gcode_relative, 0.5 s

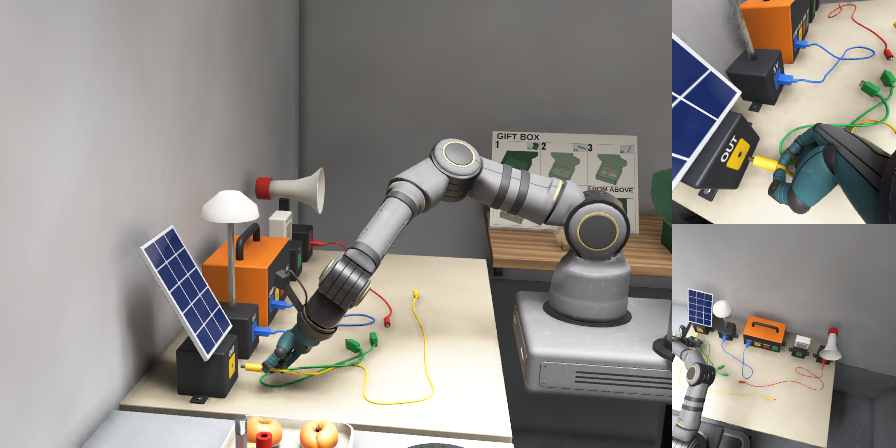R 590 217 32, 66 36 -66, -3 -87 -50, 1, tips 14 29 91, 15 46 94, 6 38 53. Base. Camera 320 1362 579, 13 -96 -25, -99 -14 1

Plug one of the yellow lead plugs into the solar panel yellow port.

G91 G1 X10.6 Y0.7 Z-0.1 A-0.2 B-1.1 C-2.3 S0.0
